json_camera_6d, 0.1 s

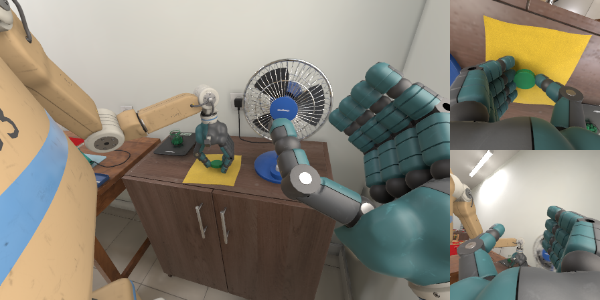R 126 -37 257, -41 -84 37, 91 -35 21, 90, tips 0 -60 180, 43 56 183, 14 56 183, -14 56 183, -43 56 183. L -35 47 828, 11 85 52, -99 7 9, 40, tips 0 34 179, 43 -31 184, 14 -31 184, -14 -31 184, -43 -31 184. Camera 495, -9 -85 -52
{"right": {"position": [0.126, -0.037, 0.257], "rotation": [0.045, -0.421, -0.906, 0.912, -0.354, 0.209], "gripper": 0.090, "thumb": [0.000, -0.060, 0.180], "index": [0.043, 0.056, 0.183], "middle": [0.014, 0.056, 0.183], "ring": [-0.014, 0.056, 0.183], "little": [-0.043, 0.056, 0.183]}, "left": {"position": [-0.035, 0.047, 0.828], "rotation": [-0.041, 0.527, -0.849, -0.993, 0.069, 0.091], "gripper": 0.040, "thumb": [0.000, 0.034, 0.179], "index": [0.043, -0.031, 0.184], "middle": [0.014, -0.031, 0.184], "ring": [-0.014, -0.031, 0.184], "little": [-0.043, -0.031, 0.184]}}

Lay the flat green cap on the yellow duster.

{"right": {"position": [0.126, -0.037, 0.257], "rotation": [0.045, -0.421, -0.906, 0.912, -0.354, 0.209], "gripper": 0.090, "thumb": [0.000, -0.060, 0.180], "index": [0.043, 0.056, 0.184], "middle": [0.014, 0.056, 0.183], "ring": [-0.014, 0.056, 0.184], "little": [-0.043, 0.056, 0.184]}, "left": {"position": [-0.041, 0.047, 0.825], "rotation": [-0.041, 0.528, -0.848, -0.994, 0.068, 0.091], "gripper": 0.024, "thumb": [0.000, 0.009, 0.171], "index": [0.043, -0.019, 0.181], "middle": [0.014, -0.019, 0.180], "ring": [-0.014, -0.019, 0.180], "little": [-0.043, -0.019, 0.181]}}
